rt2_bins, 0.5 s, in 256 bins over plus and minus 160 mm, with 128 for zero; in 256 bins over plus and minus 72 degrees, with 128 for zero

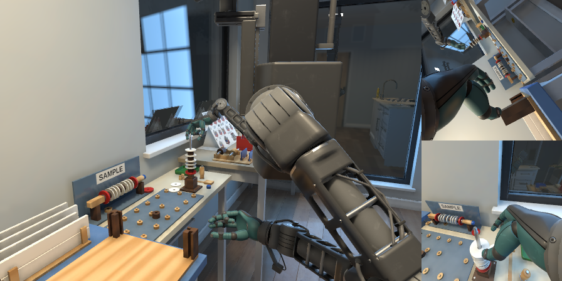R 383 -602 257, 18 53 -83, 95 -30 2, 32, tips 15 15 124, 15 79 125, 6 44 74, -10 40 66. L 188 41 129, 97 23 -2, -23 97 -1, 45, tips 15 -17 124, 24 -77 126, 7 -77 125, -10 -40 66. Base. Camera 90 781 557, 14 -97 -22, -99 -15 0

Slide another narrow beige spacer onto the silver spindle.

0 143 153 173 132 125 95 169 128 128 128 128 128 128 128 128 128 128 128 128 128 128 128 128 128 128 135 128 128 128 128 128 128 128 128 128 128 128 128 128 128 128
